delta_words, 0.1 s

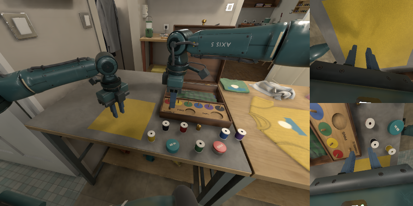R 70 277 365, -1 100 0, -22 0 -98, 34. L -154 338 368, 0 100 -1, 59 1 81, 25. Base. Head 12 38. Camera 390, 0 61 79, 100 0 0

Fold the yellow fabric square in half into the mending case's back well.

R left 32 down 7 away 5 tipaway 0 L left 18 down 1 away 14 tipaway 1 ccw 5 open 3 B500500500
